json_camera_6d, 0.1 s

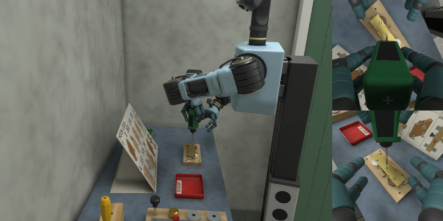R 188 80 1438, -59 68 -44, -73 -23 64, 69, tips 18 -43 132, 19 43 131, -19 42 131, -19 -43 131. L 136 46 1360, 1 94 33, 75 21 -63, 35, tips 18 26 130, 19 -26 130, -19 -24 130, -19 23 130. Base. Camera 706, 1 -94 -33
{"right": {"position": [0.188, 0.080, 1.438], "rotation": [-0.334, -0.700, -0.631, -0.733, -0.227, 0.641], "gripper": 0.069, "thumb": [0.018, -0.043, 0.132], "index": [0.019, 0.043, 0.131], "middle": [-0.019, 0.042, 0.131], "ring": [-0.019, -0.043, 0.131]}, "left": {"position": [0.136, 0.046, 1.360], "rotation": [0.660, -0.253, 0.707, 0.751, 0.209, -0.626], "gripper": 0.035, "thumb": [0.018, 0.026, 0.130], "index": [0.019, -0.026, 0.130], "middle": [-0.019, -0.024, 0.130], "ring": [-0.019, 0.023, 0.130]}, "base": [0.000, 0.000, 0.000]}

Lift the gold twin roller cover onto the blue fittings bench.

{"right": {"position": [0.188, 0.080, 1.438], "rotation": [-0.336, -0.700, -0.631, -0.732, -0.228, 0.642], "gripper": 0.070, "thumb": [0.018, -0.043, 0.132], "index": [0.019, 0.042, 0.131], "middle": [-0.019, 0.043, 0.131], "ring": [-0.019, -0.043, 0.131]}, "left": {"position": [0.136, 0.051, 1.362], "rotation": [0.660, -0.253, 0.707, 0.751, 0.209, -0.626], "gripper": 0.020, "thumb": [0.018, 0.003, 0.123], "index": [0.024, 0.012, 0.111], "middle": [-0.014, 0.011, 0.113], "ring": [-0.014, -0.012, 0.111]}, "base": [0.000, 0.000, 0.000]}
